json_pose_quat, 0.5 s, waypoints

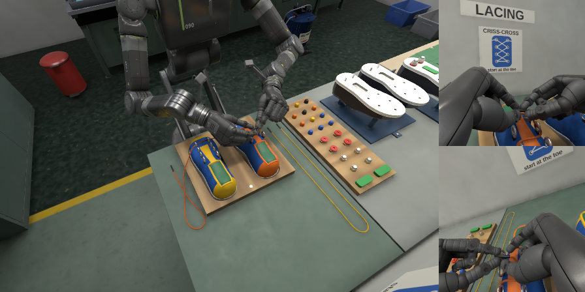R 579 -56 117, 20 88 -43, 98 -17 10, 4, tips 15 33 124, 16 61 126, 7 44 75, -10 40 66, -21 39 59. L 577 -27 123, 44 -74 -50, -77 -4 -63, 0, tips 14 -39 125, 16 -55 126, 6 -44 67, -10 -42 60, -21 -40 54. Base. Camera 927 -317 604, -56 24 -80, 45 89 -4
{"right": {"position": [0.579, -0.056, 0.117], "rotation": [0.311, -0.628, -0.564, -0.436], "gripper": 0.004, "thumb": [0.015, 0.033, 0.124], "index": [0.016, 0.061, 0.126], "middle": [0.007, 0.044, 0.075], "ring": [-0.010, 0.040, 0.066], "little": [-0.021, 0.039, 0.059]}, "left": {"position": [0.577, -0.027, 0.123], "rotation": [0.054, 0.520, -0.692, 0.497], "gripper": 0.000, "thumb": [0.014, -0.039, 0.125], "index": [0.016, -0.055, 0.126], "middle": [0.006, -0.044, 0.067], "ring": [-0.010, -0.042, 0.060], "little": [-0.021, -0.040, 0.054]}, "base": [0.000, 0.000, 0.000]}

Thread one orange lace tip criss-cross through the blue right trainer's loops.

{"right": {"gripper": 0.000, "thumb": [0.015, 0.040, 0.124], "index": [0.017, 0.051, 0.126], "ring": [-0.010, 0.041, 0.066], "little": [-0.022, 0.039, 0.059]}, "left": {"thumb": [0.015, -0.046, 0.123], "index": [0.017, -0.048, 0.124], "ring": [-0.011, -0.042, 0.059]}}
